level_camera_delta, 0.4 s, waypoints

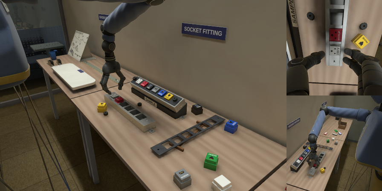R -199 514 1187, 2 100 2, -84 2 -55, 56, tips 0 -40 176, 15 39 178, -15 38 178. Base. Camera 1396, -2 43 90, 100 4 0

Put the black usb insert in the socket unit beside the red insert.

R558430481532519487501t500500500i500500500m500500500 B500500500
